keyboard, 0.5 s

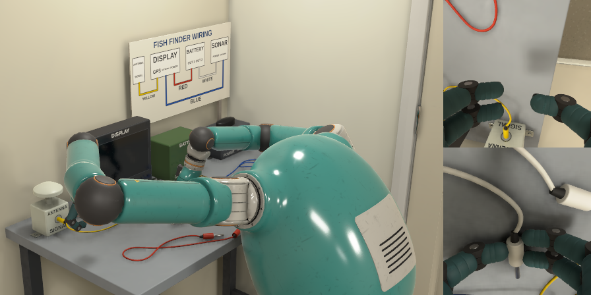R -113 867 1767, -27 96 -4, -49 -18 -85, 12, tips 0 -16 128, 12 12 131, -12 12 131. L -323 770 1502, -4 96 26, -64 18 -75, 25, tips 0 21 130, 12 -21 131, -12 -20 130. Base. Camera 869, 0 35 94, 100 -1 0

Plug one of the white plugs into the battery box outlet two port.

R> d1 r19 x12 thumb 0 8 -2 index 0 -5 -3 middle 0 -5 -2 L> x1
